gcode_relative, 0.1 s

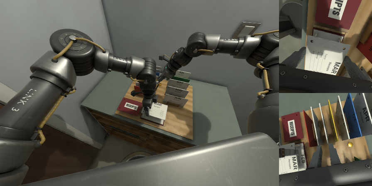R 567 -233 168, 22 38 -90, 87 -50 0, 20. L 409 -134 98, -6 -12 -99, 87 -49 0, 104. Base. Camera 125 -14 611, 62 -11 -78, -18 -98 0

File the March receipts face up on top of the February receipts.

T2 G91 G1 X0.0 Y-0.2 Z-6.2 A0.0 B0.0 C0.0 S94.1
